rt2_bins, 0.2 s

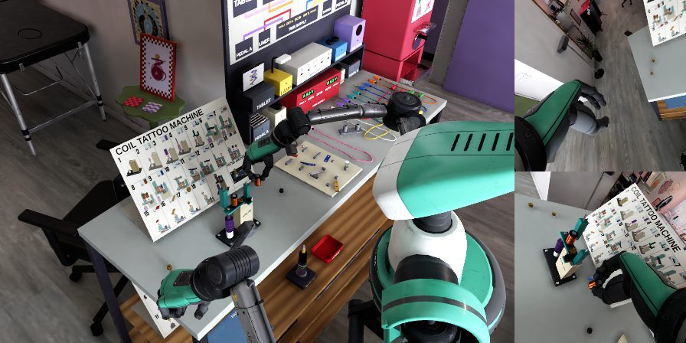R 459 -319 1041, 3 2 -100, 99 17 4, 11, tips 16 33 124, 24 59 125, 6 59 125, -10 43 56, -22 41 51. L 470 254 1198, 0 0 -100, -98 18 0, 21, tips 15 -29 124, 24 -65 125, 6 -65 126, -10 -40 66, -21 -40 59. Base. Camera 244 708 1950, 16 -75 -65, -98 -21 0

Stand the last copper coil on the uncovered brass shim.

0 131 137 160 126 128 114 255 128 128 128 128 128 128 128 128 128 128 128 128 128 128 128 128 128 128 128 128 128 198 128 128 128 128 128 128 128 128 128 128 128 128 128 128 128 128 128 128
